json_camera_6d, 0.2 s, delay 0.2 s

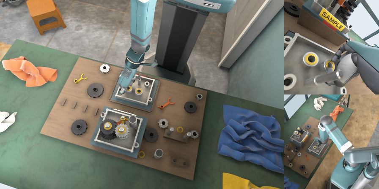R -70 -30 894, -3 40 92, -60 72 -33, 12, tips 17 27 107, 17 65 107, 7 44 65. Base. Camera 858, 3 -40 -92
{"arm": {"position": [-0.070, -0.030, 0.894], "rotation": [0.797, 0.563, -0.221, -0.604, 0.724, -0.334], "gripper": 0.012, "thumb": [0.017, 0.027, 0.107], "index": [0.017, 0.065, 0.107], "middle": [0.007, 0.044, 0.065]}, "base": [0.000, 0.000, 0.000]}

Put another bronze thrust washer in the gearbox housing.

{"arm": {"position": [-0.069, -0.030, 0.894], "rotation": [0.796, 0.563, -0.221, -0.604, 0.723, -0.334], "gripper": 0.018, "thumb": [0.016, 0.023, 0.107], "index": [0.017, 0.069, 0.108], "middle": [0.007, 0.043, 0.065]}, "base": [0.000, 0.000, 0.000]}
